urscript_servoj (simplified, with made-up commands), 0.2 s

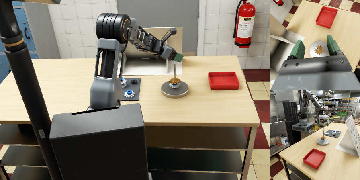R joints 27 24 107 -86 34 -67, 504 -345 1048, 29 -77 -57, -94 -35 -1, 68. Torso joints 509. Base. Camera -736 -67 1747, 82 -5 -57, -11 -99 -8
servoj([0.4747, 0.4134, 1.8636, -1.5029, 0.5882, -1.1662])
rq_move(70)
set_torso([0.509])
set_base([0.000, 0.000, 0.0000])

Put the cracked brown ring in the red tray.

servoj([0.4748, 0.4640, 1.8742, -1.5938, 0.5868, -1.0568])
set_base([0.000, 0.000, -0.0003])
